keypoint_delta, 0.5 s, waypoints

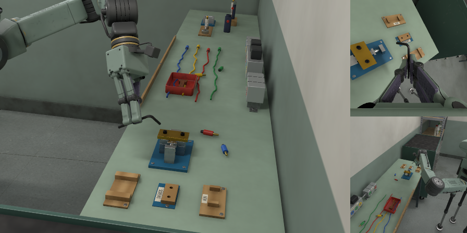R -64 417 843, 18 78 -60, -59 -39 -70, 4. Base. Camera 543, 3 44 90, 100 -6 0

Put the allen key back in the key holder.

R442498368562510592556544618 B500500500
